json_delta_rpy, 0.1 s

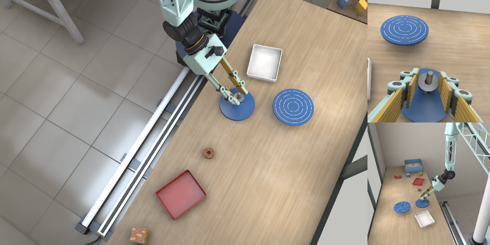R 583 412 83, 8 72 -69, 99 -12 0, 41. Camera 1079 569 1139, -27 -24 -93, -51 86 -8

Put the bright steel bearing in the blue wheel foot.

{"arm": {"position": {"x": 0.0, "y": 0.0, "z": -0.6}, "grip": 0.36}}
